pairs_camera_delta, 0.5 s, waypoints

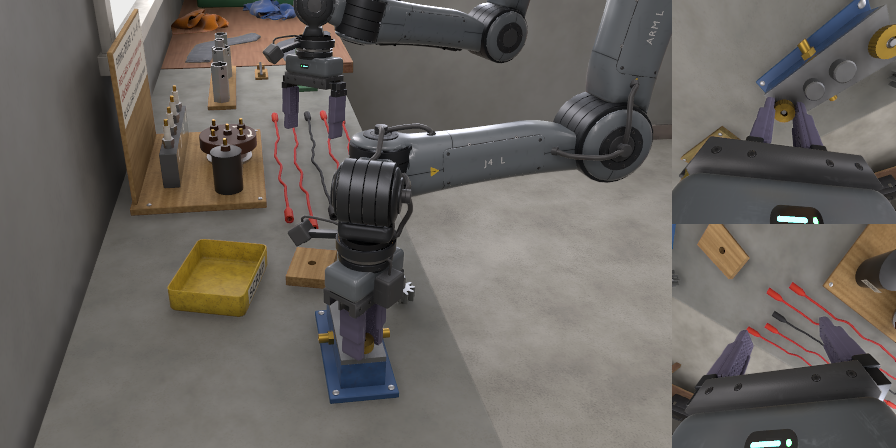R -42 -176 1172, -3 93 37, -78 -25 57, 94. L 33 145 821, -1 87 50, 64 -38 67, 28. Base. Camera 1465, 0 -87 -50

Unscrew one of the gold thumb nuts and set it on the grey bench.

R: position x=+0 y=+0 z=+0 | L: position x=+0 y=-2 z=-2 rotation rx=+0.3 ry=-54.0 rz=-31.1 grip=-10 | base forward=+0 left=+0 turn_left=+0.0
